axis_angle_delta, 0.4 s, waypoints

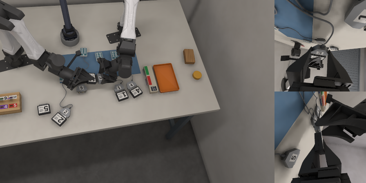R 318 17 883, 64 70 -31, 8 34 94, 16. L 324 67 871, -12 -76 -64, 99 -13 -3, 52. Camera 887 -165 1984, -35 30 -89, 39 91 15

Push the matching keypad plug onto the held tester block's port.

right position: -0.2 0.0 -0.1; rotation: -0.18 0.21 0.96 1.4; gripper: 0.6
left position: -0.2 -0.3 -0.1; rotation: -0.07 -0.61 -0.79 3.4; gripper: 4.2
